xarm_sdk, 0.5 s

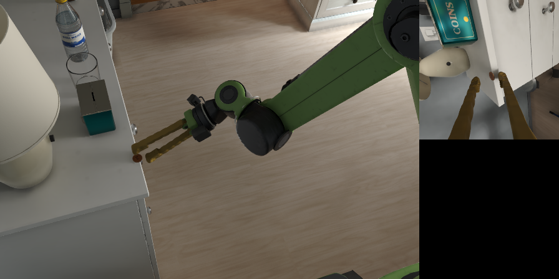R 600 471 881, 0 87 -50, 0 -50 -87, 45. Camera 58 525 1722, 52 -21 -83, -31 -95 5
arm.set_servo_cartesian([599.9, 471.3, 881.1, -119.8, -0.2, 0.0])
arm.set_gripper_position(401)

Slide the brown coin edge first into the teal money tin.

arm.set_servo_cartesian([598.9, 476.8, 877.1, -118.4, -0.2, -0.1])
